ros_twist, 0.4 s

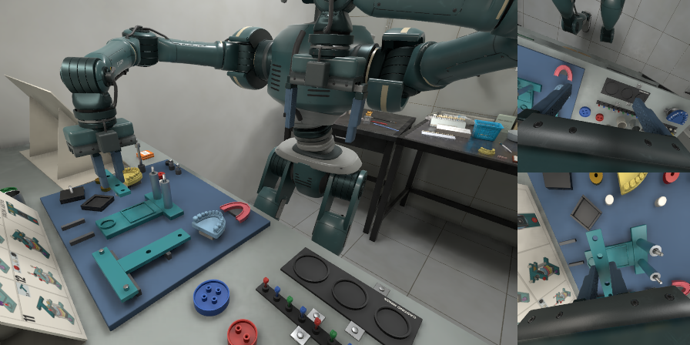R 547 -196 970, 1 0 -100, -99 12 -1, 21. L 317 155 1105, 0 0 -100, 0 100 0, 110. Base. Camera 759 342 1249, -72 -52 -46, -60 80 3

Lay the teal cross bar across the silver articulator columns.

right_twist: {linear: {x: -0.187, y: 0.060, z: 0.042}, angular: {x: 0.00, y: 0.00, z: 0.00}}
right_gripper: {position: 0.000}
left_twist: {linear: {x: 0.000, y: 0.000, z: 0.000}, angular: {x: 0.00, y: 0.00, z: 0.00}}
left_gripper: {position: 0.110}
cmd_vel: {linear: {x: 0.000, y: 0.000}, angular: {z: 0.000}}
